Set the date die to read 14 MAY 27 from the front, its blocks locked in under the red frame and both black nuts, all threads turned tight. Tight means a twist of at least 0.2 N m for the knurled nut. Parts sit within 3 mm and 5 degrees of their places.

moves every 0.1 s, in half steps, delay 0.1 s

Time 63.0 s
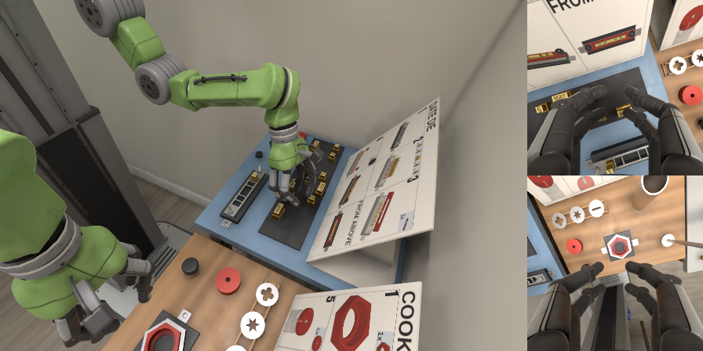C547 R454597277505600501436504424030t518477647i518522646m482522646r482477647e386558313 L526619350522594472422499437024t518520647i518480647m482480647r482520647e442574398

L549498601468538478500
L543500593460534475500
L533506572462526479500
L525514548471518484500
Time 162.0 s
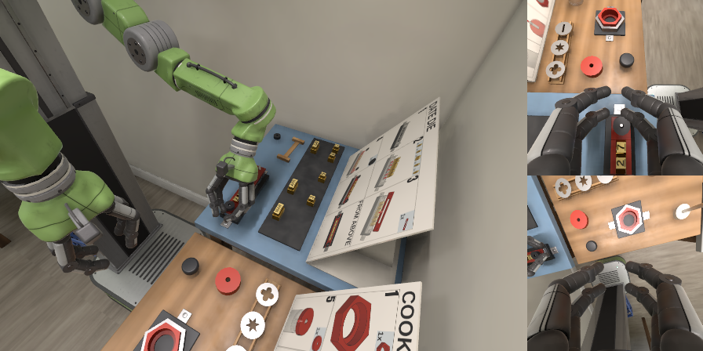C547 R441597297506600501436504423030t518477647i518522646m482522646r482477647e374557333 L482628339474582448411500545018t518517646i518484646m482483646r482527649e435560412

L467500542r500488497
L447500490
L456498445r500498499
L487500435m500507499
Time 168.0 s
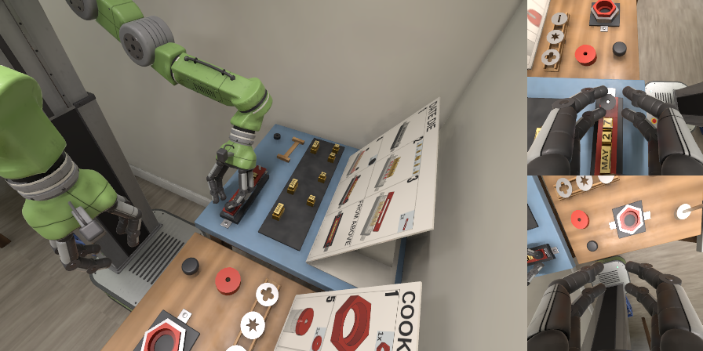C547 R442596298505600500436504423030t518477647i518522646m482522646r482477647e374557333 L478628344476582448410501544020t518518646i518482646m482471648r482517646e429559414

L519502461m500514497
L549496511r500501500
L550498555m500501500
L514500561
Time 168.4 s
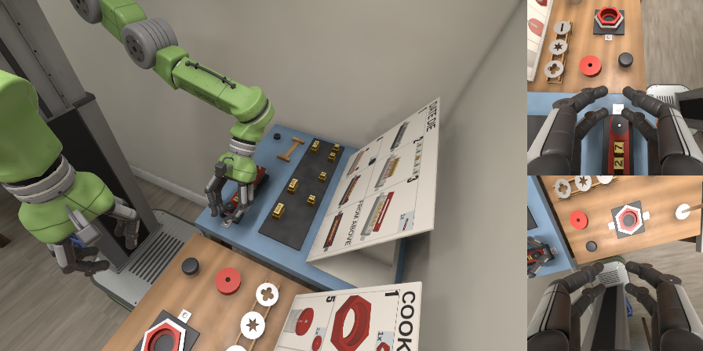C547 R441597296506600501436504423030t518477647i518522646m482522646r482477647e374557333 L482629339474582448411500545020t518518646i518482646m482484646r482527649e435558411

L479498546r500487497
L473500522
L486498505r500498500
hold
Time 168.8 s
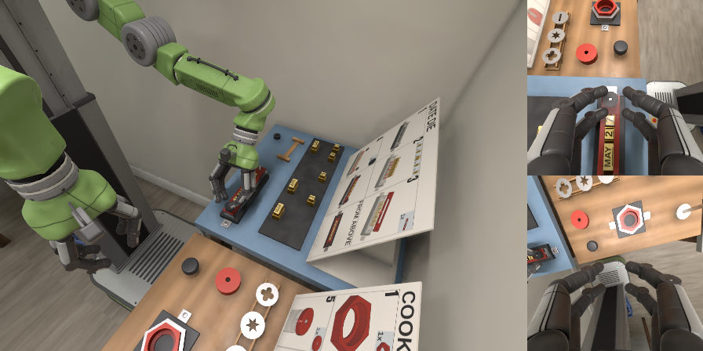C547 R442596298505600500436504423030t518477647i518522646m482522646r482477647e374557333 L481629347475582448410500544020t518518646i518482646m482482647r482517646e431559415

L496500498
L494500494
L474500470
L458498443
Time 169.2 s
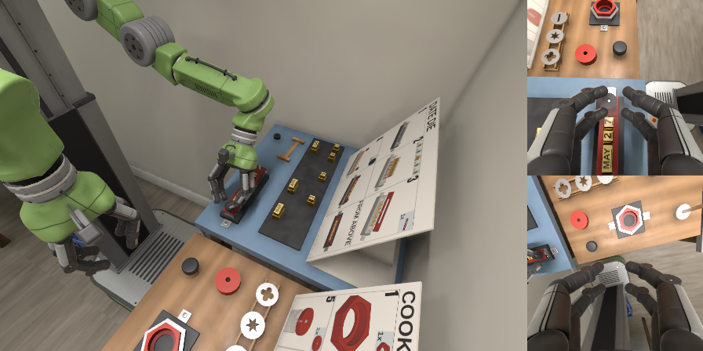C547 R442597297505600501436504423030t518477647i518522646m482522646r482477647e374557333 L480629346475582449410500544020t518518646i518482646m482481646r482518647e430559415

L478500439
L515502461m500511498
L545498509
L550498551m500502500
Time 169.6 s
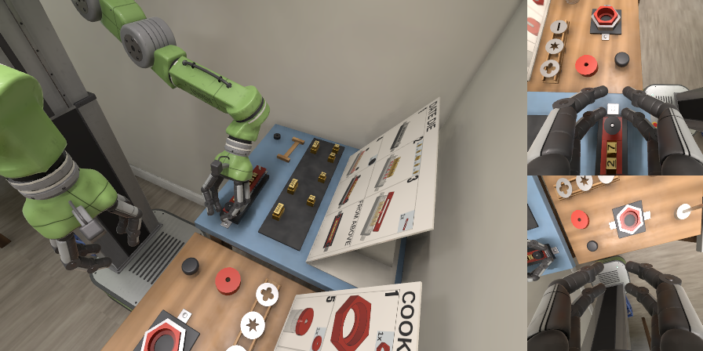C547 R442596297506600501436504423030t518477647i518522646m482522646r482477647e374557333 L480629337474582449411500545020t518518646i518482646m482482646r482518647e435558411

L514500561
L481498547m500499500r500487496
L474500526
Lr500498499
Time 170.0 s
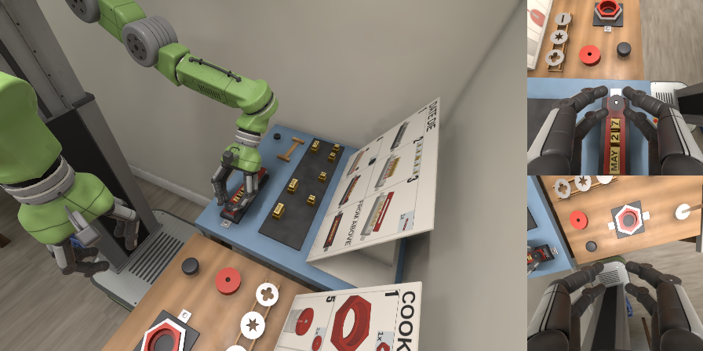C547 R442597298505600501436504423030t518477647i518522646m482522646r482477647e374557333 L481629347474582448410500544020t518518646i518482646m482482646r482518646e431559415

Lr500501500
Lm500501500r500501501
hold
hold
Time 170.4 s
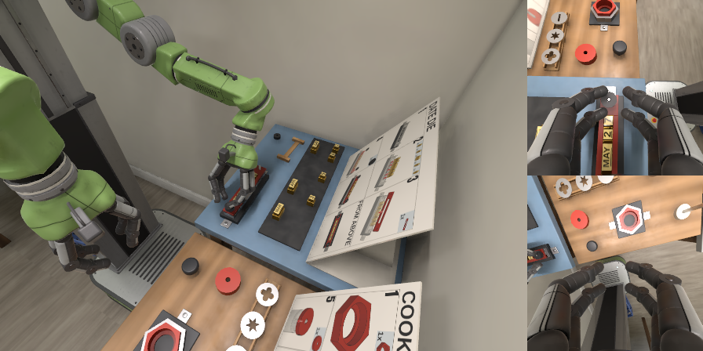C547 R442597297505600501436504423030t518477647i518522646m482522646r482477647e374557333 L480629347474582449411500545020t518518646i518482646m482482646r482518646e431559415

L474498470
L456498441
L475496430
L508502447m500509500
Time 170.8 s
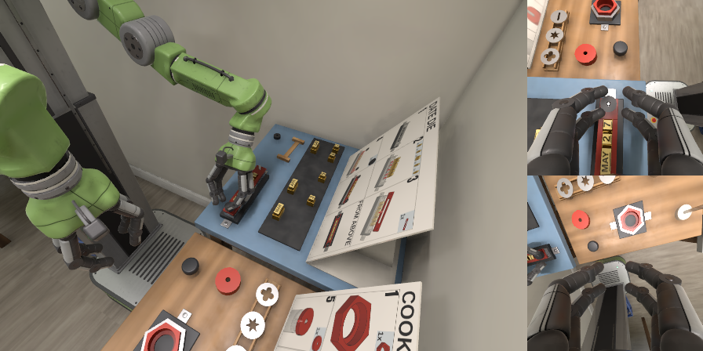C547 R443596299505600500436503423030t518477647i518522646m482522646r482477647e374557333 L478628341475582448410500544020t518518646i518482646m482473648r482518647e430559413

L540498503m500507499
L548498551m500502499
L514500561
L484500555r500488496
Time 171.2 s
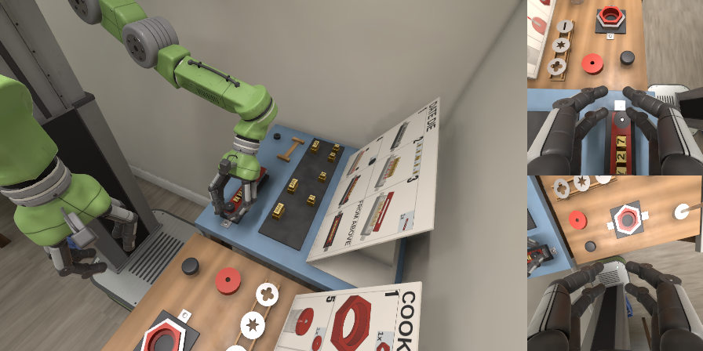C547 R441597295506600501436505423030t518477647i518522646m482522646r482477647e374558333 L483629341474582449410500544020t518518646i518482646m482483646r482528650e434558413

L478498530r500490496
Lr500498499
hold
L496500496
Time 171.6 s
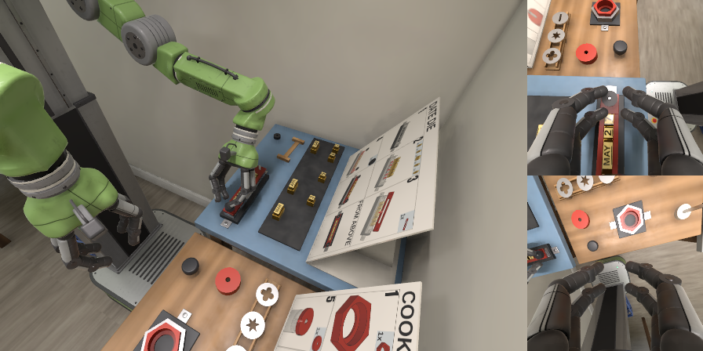C547 R442596298505600500436504423030t518477647i518522646m482522646r482477647e374557333 L481629348475582448410500545020t518518646i518482646m482482646r482517646e431559415

L491500493
L474500470
L458498445
L478498437
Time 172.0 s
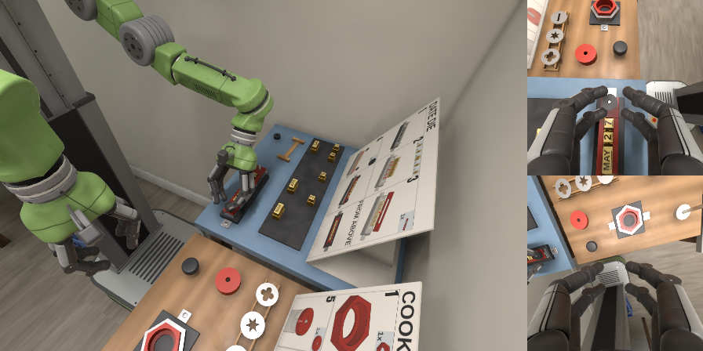C547 R443597298505600501436504423030t518477647i518522646m482522646r482477647e375557333 L479629344476583449410500544020t518518646i518482646m482476646r482517646e429559414

L513502459m500511499
L545496507
L548498551m500502500
L514502561m500499500r500497499
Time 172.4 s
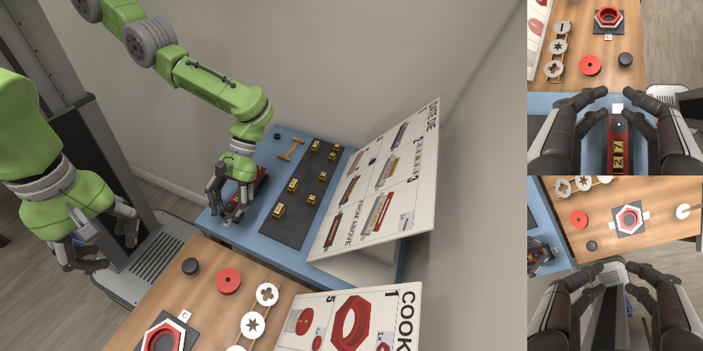C547 R441597297506600501436504423030t518477647i518522646m482522646r482477647e374557333 L482628338474581448410500545020t518518646i518482646m482483646r482525649e435558411

L479498546r500488497
L452498495r500492498
L448498450r500498499
L476500438m500504500
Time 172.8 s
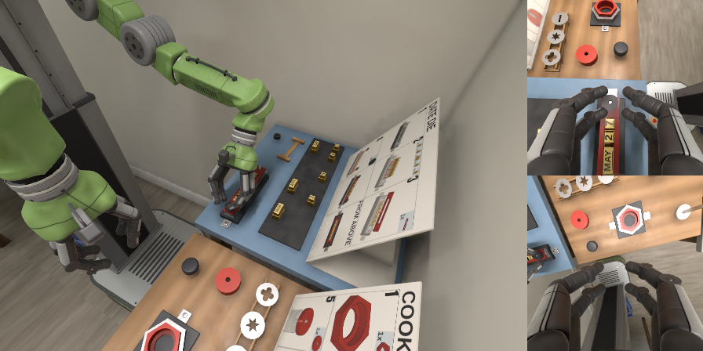C547 R443596299505600500436504423030t518477647i518522646m482522646r482477647e375557333 L479629345476582449410501544020t518518646i518482646m482475647r482517646e429559414

L513504453m500511499r500501500
L544498503m500508499r500501501
L548498551m500502499
L515500563r500497499
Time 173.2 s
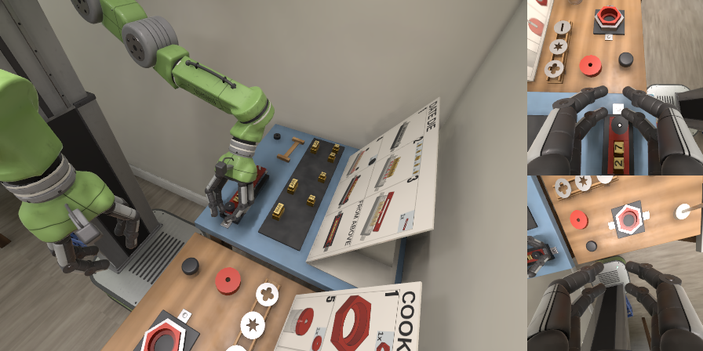C547 R441597296506600501436504423030t518477647i518522646m482522646r482477647e374557333 L482628338474581448410500545020t518518646i518482646m482483647r482525649e436558411

L482502559m500499500r500487496
L476498530r500490496
L487498509r500497499
Lr500500501
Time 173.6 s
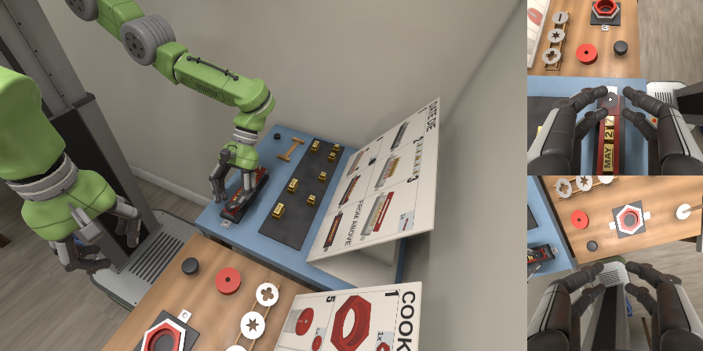C547 R442596298505600500436504423030t518477647i518522646m482522646r482477647e374557333 L481629348475582448410501544020t518518646i518482646m482482647r482517646e431558415

hold
hold
hold
L474500472
